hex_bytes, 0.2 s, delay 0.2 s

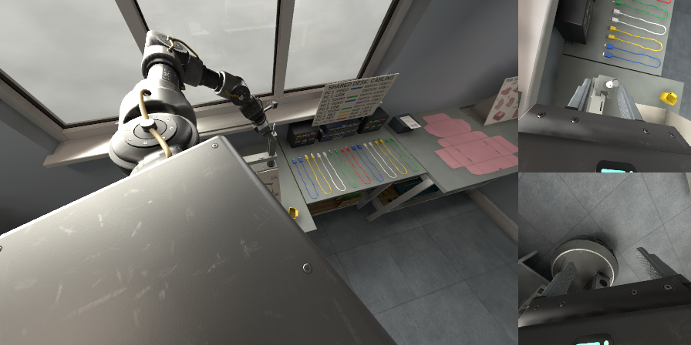R 238 956 -394, 0 100 -1, -17 -1 -99, 110. L 61 606 619, 48 87 12, 26 0 -97, 48. Base. Head 55 57. Camera 1609, 0 84 55, 100 0 0

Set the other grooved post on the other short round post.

8008008008008008000008029796F07AA8058A0909800800800800800
